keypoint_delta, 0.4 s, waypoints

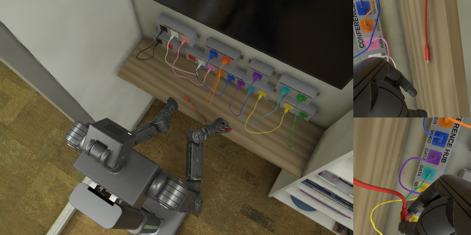R 144 1512 475, 84 50 -18, 21 0 98, 1, tips 14 29 104, 14 48 106, 6 38 53, -8 36 47, -18 35 43. L -157 1567 644, -38 63 68, -88 -1 -48, 12, tips 12 -22 105, 13 -57 106, 5 -37 62, -8 -34 56, -18 -33 50. Base. Camera 2504, -7 94 34, 100 7 0

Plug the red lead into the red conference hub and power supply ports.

R500500500501500504499500495t501515495i502484494m500499500r500500500l500500501 L600536554489498493495498500t500500500i500500500m500500499l500500499 B500500500
